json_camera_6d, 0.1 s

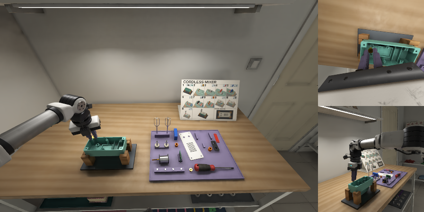R -329 153 600, -6 72 69, 93 -21 29, 13. Base. Camera 637, 0 -80 -60
{"arm": {"position": [-0.329, 0.153, 0.600], "rotation": [-0.351, -0.663, 0.661, 0.935, -0.206, 0.289], "gripper": 0.013}, "base": [0.000, 0.000, 0.000]}

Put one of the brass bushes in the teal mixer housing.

{"arm": {"position": [-0.326, 0.171, 0.608], "rotation": [-0.355, -0.658, 0.664, 0.934, -0.211, 0.290], "gripper": 0.000}, "base": [0.000, 0.000, 0.000]}
